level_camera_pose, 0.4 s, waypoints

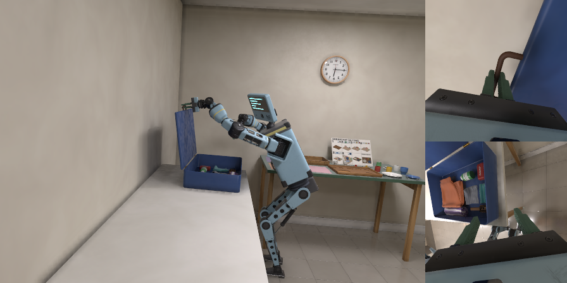R 227 378 2741, -35 84 -42, -8 42 90, 76. L -221 110 2336, -98 18 11, 18 98 -2, 10. Base. Camera 662, 1 16 99, 100 -6 0
R557595935465584458492542590076 L445528834402518511518598498010 B500500500

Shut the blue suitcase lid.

L457527833403520511520598499007
